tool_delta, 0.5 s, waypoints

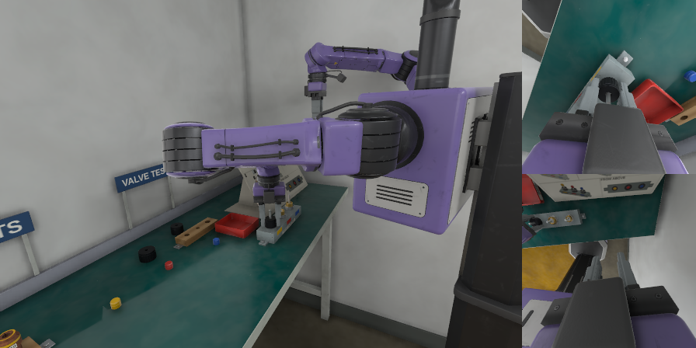R 209 71 993, 0 100 0, 41 0 91, 31. L 11 366 738, 0 100 0, -100 0 4, 36. Base. Camera 419, -1 27 96, 100 5 0

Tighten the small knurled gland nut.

R500500500 L500501500500500560489 B500500500
